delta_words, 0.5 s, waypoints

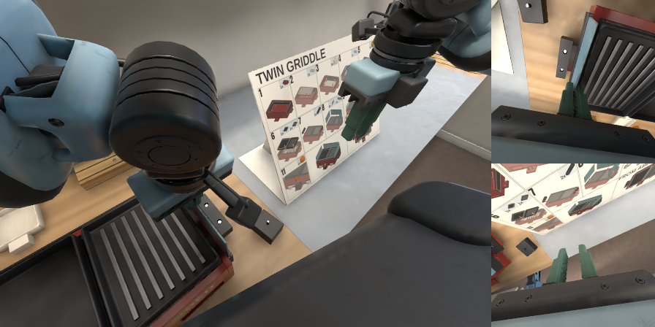R 198 235 274, 0 100 1, 91 0 42, 21. L -89 289 163, -17 97 20, -76 0 -65, 3. Base. Head -25 50. Camera 428, 0 77 64, 100 0 0

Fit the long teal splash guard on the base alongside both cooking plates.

R right 0 tipaway 0 L up 8 tipaway 0 open 18 B500500500 E501500
